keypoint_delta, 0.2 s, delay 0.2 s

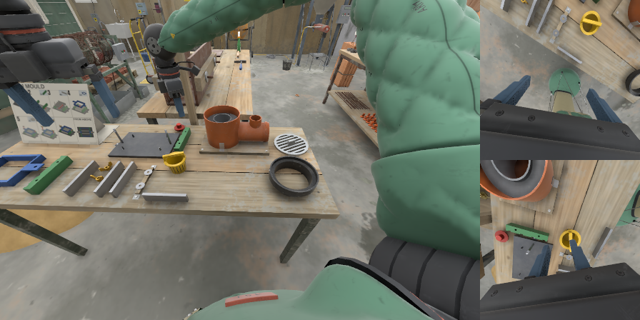R -226 291 565, 0 100 0, 45 0 -89, 38. L -323 163 297, 0 100 0, 96 0 29, 110. Camera 551, 0 70 72, 100 0 0

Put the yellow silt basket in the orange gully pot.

R448557444505499503494499498 L500500500500501500500501500
